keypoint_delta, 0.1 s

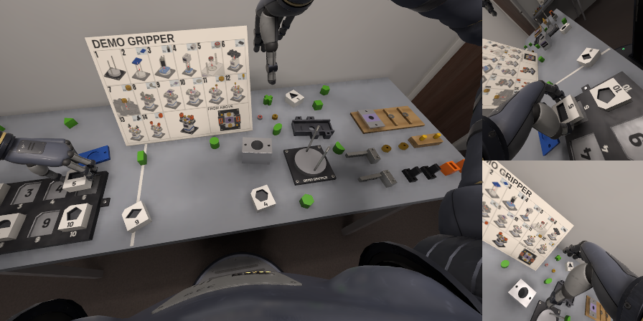R 49 219 388, 0 100 0, -15 0 99, 96, tips 15 -12 123, 21 106 124, 4 106 125, -13 107 122, -28 104 102. L -431 448 241, 0 100 1, -97 0 -25, 46, tips 15 -15 124, 24 -76 125, 7 -77 125, -10 -43 56, -22 -41 51. Base. Camera 505, 0 84 55, 100 0 0

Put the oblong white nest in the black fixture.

R500500500 L503508499513500506486500490t502472493i498515497m499514496r500500500l500500500 B500500500
